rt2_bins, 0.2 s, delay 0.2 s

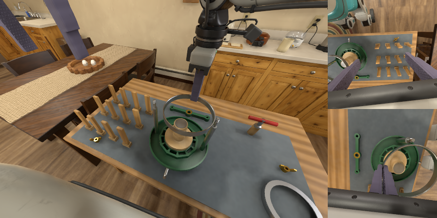R 473 11 266, 0 -1 -100, -99 15 -1, 4. L 315 308 444, 0 0 -100, 0 100 0, 128. Base. Head 17 46. Camera 147 24 520, 67 21 -72, 29 -96 0

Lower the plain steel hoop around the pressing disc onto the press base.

0 129 128 91 127 128 114 255 128 128 128 128 128 128 0 128 128 128 128 128
